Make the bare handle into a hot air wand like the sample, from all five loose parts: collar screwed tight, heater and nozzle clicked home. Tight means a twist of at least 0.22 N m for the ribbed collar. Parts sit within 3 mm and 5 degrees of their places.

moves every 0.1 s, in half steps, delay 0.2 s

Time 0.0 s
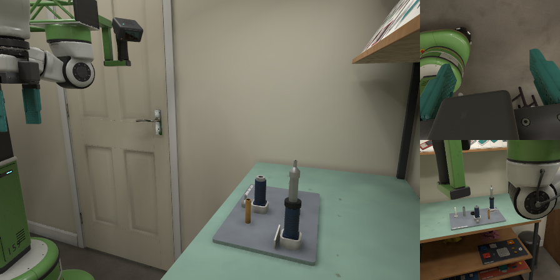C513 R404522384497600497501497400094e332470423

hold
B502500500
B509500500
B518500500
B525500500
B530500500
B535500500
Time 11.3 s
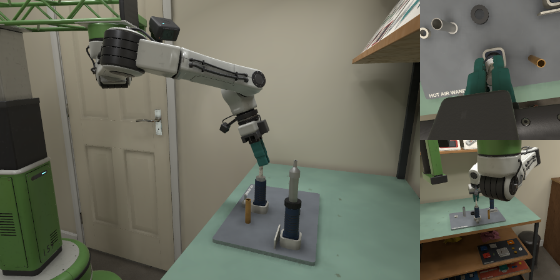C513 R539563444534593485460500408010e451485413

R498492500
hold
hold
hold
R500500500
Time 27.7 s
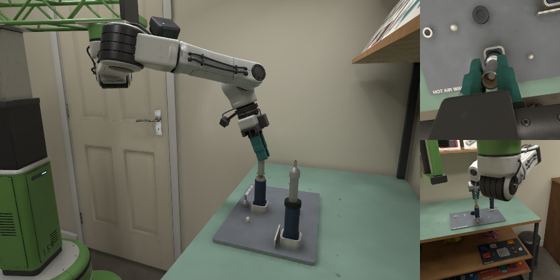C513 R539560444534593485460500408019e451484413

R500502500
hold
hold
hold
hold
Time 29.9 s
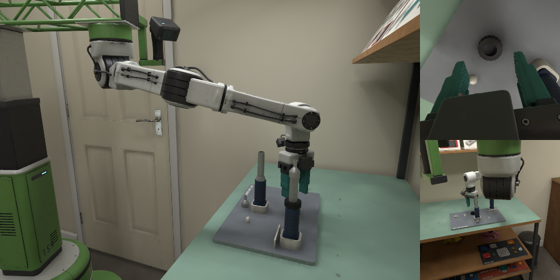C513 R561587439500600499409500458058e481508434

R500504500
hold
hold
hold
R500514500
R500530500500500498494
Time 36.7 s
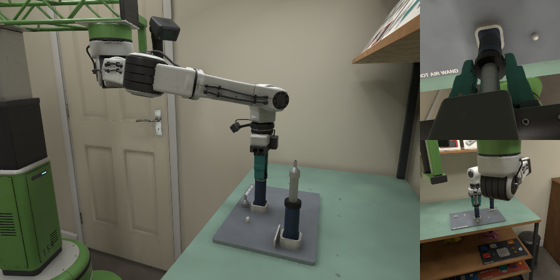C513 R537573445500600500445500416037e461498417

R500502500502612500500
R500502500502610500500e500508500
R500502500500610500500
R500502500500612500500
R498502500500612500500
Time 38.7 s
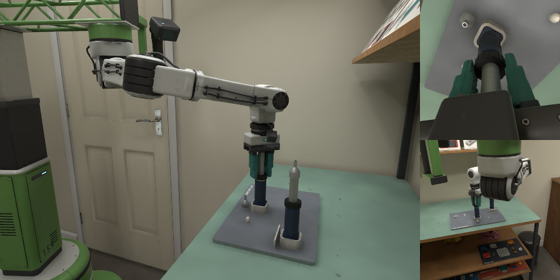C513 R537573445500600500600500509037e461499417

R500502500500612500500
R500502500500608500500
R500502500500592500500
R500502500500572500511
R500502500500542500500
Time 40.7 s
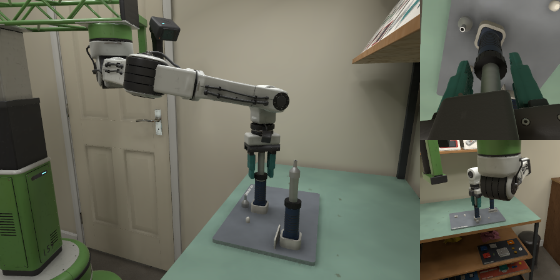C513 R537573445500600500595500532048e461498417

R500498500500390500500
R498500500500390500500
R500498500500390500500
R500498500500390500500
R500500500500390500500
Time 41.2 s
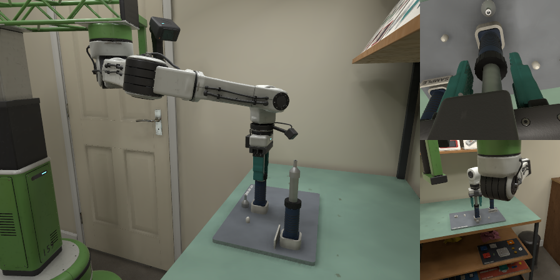C513 R537573445500600500522500598048e461499417

R500500500500390500500
R500500500500390500500
R500498500502390500500
R500498500502390500500
R500500500500390500500
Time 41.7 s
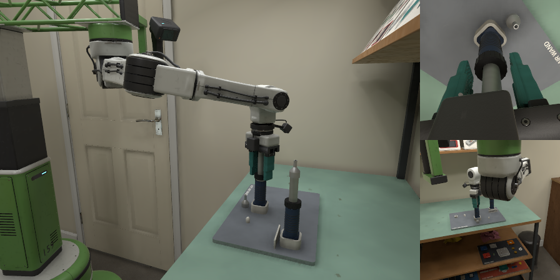C513 R537573445500600500428500570048e461498417

R498500500500390500500
R498500502500390500500
R500498500500390500500
R500498500500390500500
R500498500500390500500
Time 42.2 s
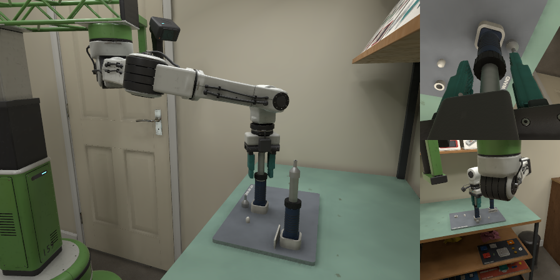C513 R537573445500600500403500475048e461498417

R500500500500390498500
R500500500500390498500
R498500500500394500500
R500498500500408500500
R500498500500430500500
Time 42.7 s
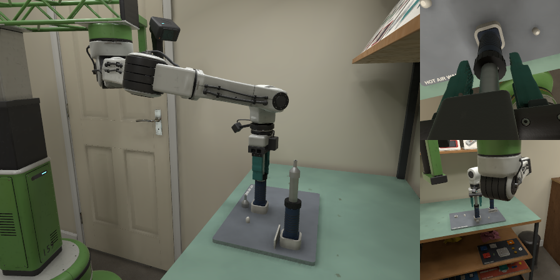C513 R537573445500600500469500405048e461498417

R500498500500460500500
hold
hold
R500500500500500500485
hold
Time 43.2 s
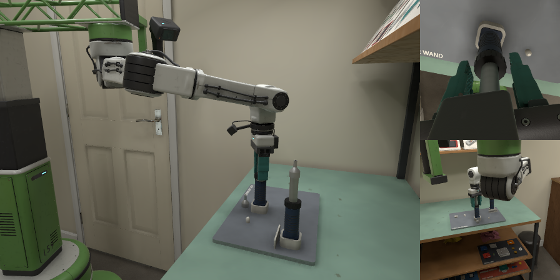C513 R537573445500600500503500400048e461498417

hold
hold
hold
hold
hold
R500498500500500500493
R500498500500500500504
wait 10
R500498500500528500500
R500498500500558500500e500504500
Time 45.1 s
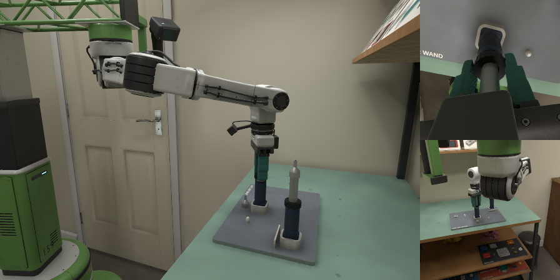C513 R537573445500600500503500400037e461498417

R500498500500584500500
R500498500500600500500
R500498500500608500500
R500498500500610500500
R500498500500610500500
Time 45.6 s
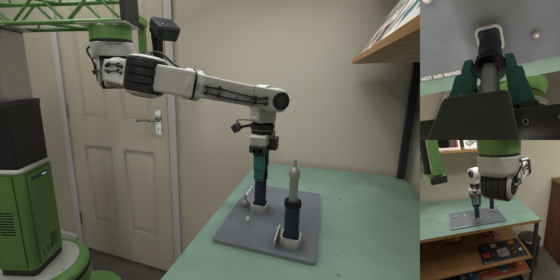C513 R537573445500600500440500420037e461498417

R500498500500610500500e496506498
R500498500500610500500
R498498500500610500500
R498498500500610500500
R500498500500610500500
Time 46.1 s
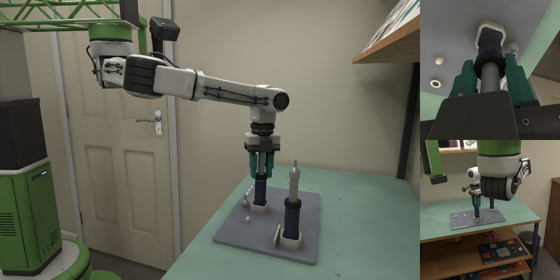C513 R537573445500600500400500509037e461499417

R500498500500612500500
R500498500500612500500
R498498500500610500500
R500498500500610500500
R500498500500610500500
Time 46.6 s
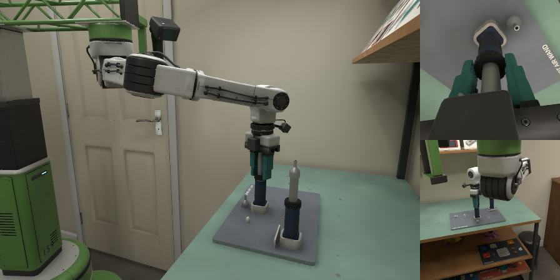C513 R537573445500600500456500590037e461498417

R500498500500610500500
R500498500500610500500e496506498
R500498502500610500500
R500498502500610500500
R500498500500610500500
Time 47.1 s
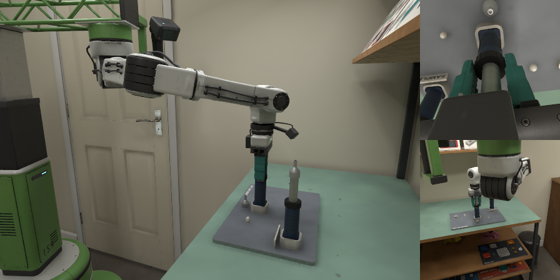C513 R537573445500600500554500584037e461499417

R500498500500610500500
R500498500500612500500
R500498500500612498500
R500498500500610498500
R500498500500610500500
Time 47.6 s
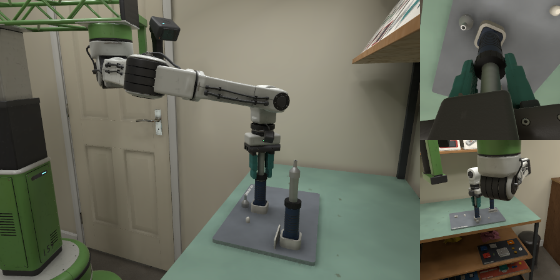C513 R537573445499600500600501498037e461498417

R500498500500608500500
R500498500500592498500e496510498
R500498500500570498511
R500498500500540500500
hold
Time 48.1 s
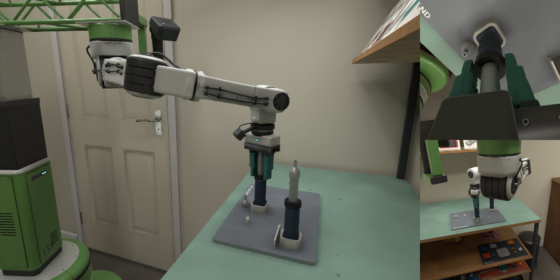C513 R537573445500600500558500419037e461500417

hold
R500500500500500498500
hold
R498500500500496500500
R498498500500472500500
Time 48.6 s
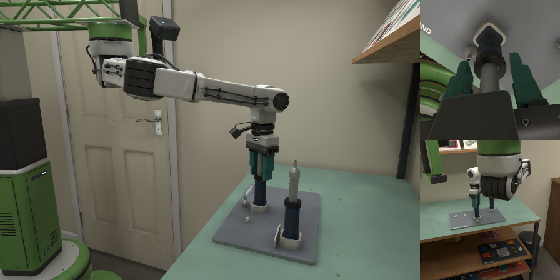C513 R537573445500600500548500413048e461500417

R500498500500446500500
R500500500500418500500
R500500500500400500500
R500498500500392500500
R500498500500390500500
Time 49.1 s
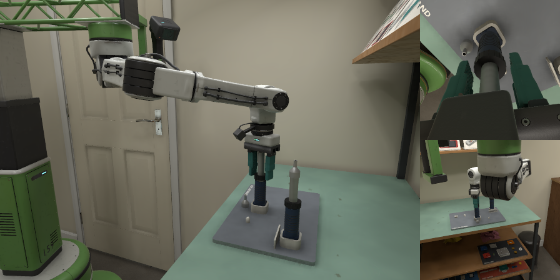C513 R537573445500600500583500444048e461499417

R500500500500390500500
R500500500500390500500
R500500500500390498500
R498498500500390498500
R498498500498390500500
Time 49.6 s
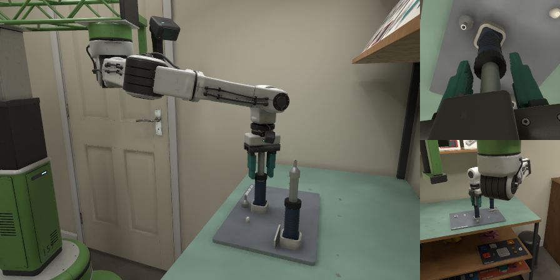C513 R537573445500600500591500541048e461499417

R500500500498390500500
R500500500500390500500
R500500500500390500500
R500500500500390500500
R500500502500390500500
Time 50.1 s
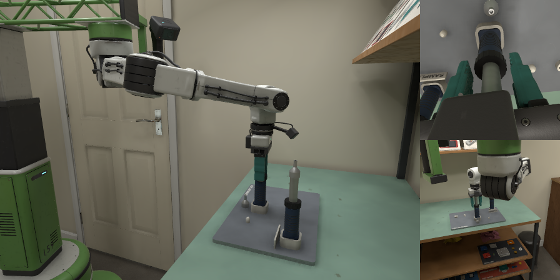C513 R537573445500600500513500599048e461498417

R500498500500390500500e500506500
R500498500500390500500
R498500500500390500500
R498498500500390500500
R500500500500390500500
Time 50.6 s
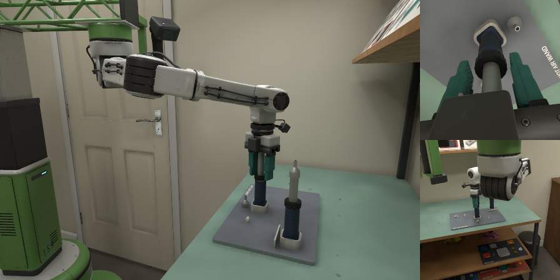C513 R537573445500600500422500563048e461498417

R500500500500390500500
R500500500500390500500
R500498500500390500500
R500498500500390500500
R500500500500390500500
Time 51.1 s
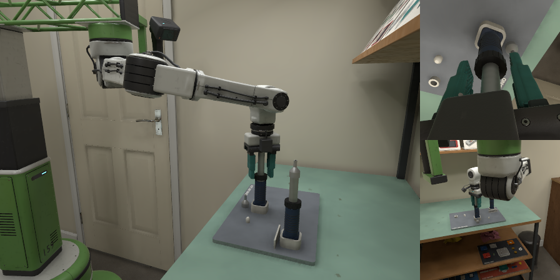C513 R537573445500600500406500466048e461498417

R498500500500390500500
R500500500500394500500
R500498500500408500500
R500498500500430500500
R500498500500460500500
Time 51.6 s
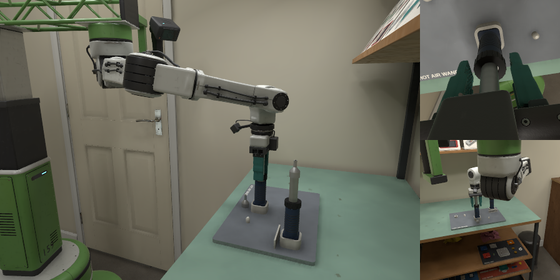C513 R537573445500600500477500403048e461498417

R500500500
hold
R500500502500500500485
hold
hold
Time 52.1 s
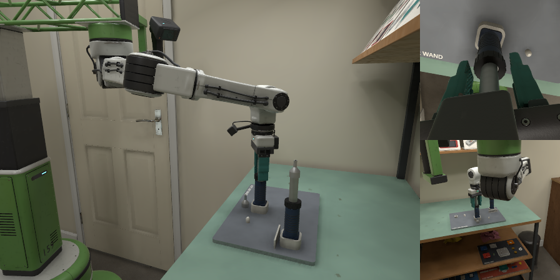C513 R537573445500600500502500400048e461498417

hold
hold
hold
hold
R498498500500500500493
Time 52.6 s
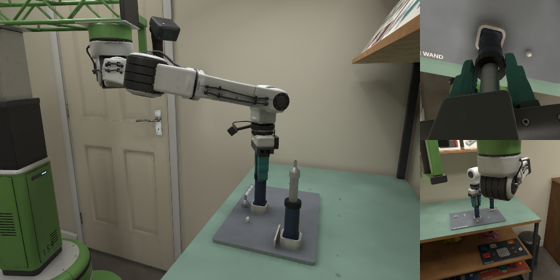C513 R537573445500600500502500400037e461498417

R498498500500500500504
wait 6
R498500500500528500500
R498500500500558500500e500508500
R498500500500584500500
R498500500500600500500
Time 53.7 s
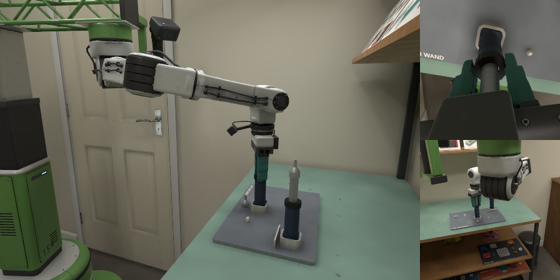C513 R537573445500600500488500401037e461498417

R498500500500608502500
R498500500500610502500
R498500500500610500500
R498500500500610500500
R498500500500610502500
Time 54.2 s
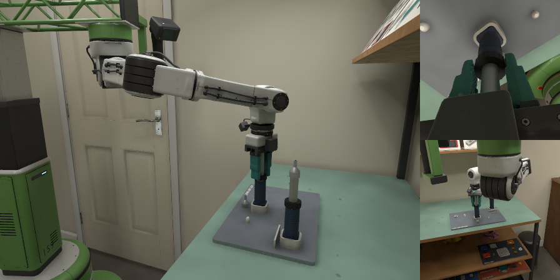C513 R537573445500600500413500451037e461498417

R498500500500610502500
R498500500500610502500
R498500500500610502500e502508502
R498500500500610502500
R498500500502610502500
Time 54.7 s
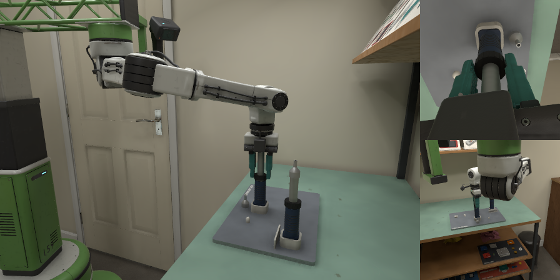C513 R537573445501600500413501549037e461499417

R500500500502610500500
R500500502500610500500
R500500502500610502500
R498500500500610500500
R498500500500610500500
